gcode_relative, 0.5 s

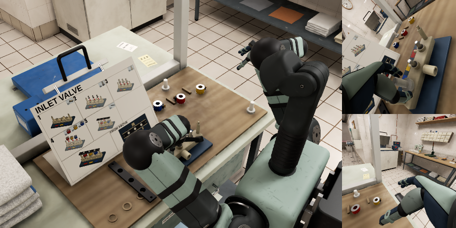R 398 -437 268, 63 24 -74, 38 -92 3, 81, tips 13 -10 103, 20 87 105, 6 89 105, -8 34 55. L 442 -40 93, 0 0 -100, -82 57 0, 44, tips 13 -11 104, 19 -67 105, 5 -68 105, -8 -33 56. Camera -71 648 1060, 43 -59 -68, -81 -59 0

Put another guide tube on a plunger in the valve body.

T1 G91 G1 X121.4 Y21.7 Z-50.0 A-11.1 B13.7 C20.9 S46.5
T1 M100 (thumb) 0.2 17.7 0.5
T1 M100 (index) -0.1 -17.6 0.1
T1 M100 (middle) -0.1 -17.5 0.0
T2 G91 G1 X6.6 Y77.5 Z63.1 A-7.1 B2.3 C15.3 S44.3
